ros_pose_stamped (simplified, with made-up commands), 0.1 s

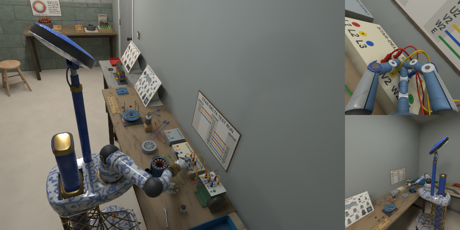R 611 13 95, 85 47 -23, 51 -85 14, 4, tips 0 -13 146, 7 6 143, -4 7 143. Base. Camera -62 -924 1302, 37 71 -59, 92 -39 11
pose: {position: {x: 0.6105, y: 0.0128, z: 0.0953}, orientation: {x: -0.742, y: -0.252, z: -0.611, w: 0.111}}
gripper: {position: 0.0042}
thumb: {thumb_x: 0.0000, thumb_y: -0.0130, thumb_z: 0.1457}
index: {index_x: 0.0068, index_y: 0.0064, index_z: 0.1433}
middle: {middle_x: -0.0042, middle_y: 0.0067, middle_z: 0.1430}
base: {forward: 0.0000, left: 0.0000, turn_left: 0.000}

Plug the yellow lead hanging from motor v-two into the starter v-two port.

pose: {position: {x: 0.6109, y: 0.0120, z: 0.0917}, orientation: {x: -0.743, y: -0.252, z: -0.610, w: 0.111}}
gripper: {position: 0.0155}
thumb: {thumb_x: 0.0000, thumb_y: 0.0108, thumb_z: 0.1309}
index: {index_x: -0.0152, index_y: -0.0087, index_z: 0.1243}
middle: {middle_x: 0.0166, middle_y: -0.0094, middle_z: 0.1241}
base: {forward: 0.0000, left: -0.0001, turn_left: 0.000}
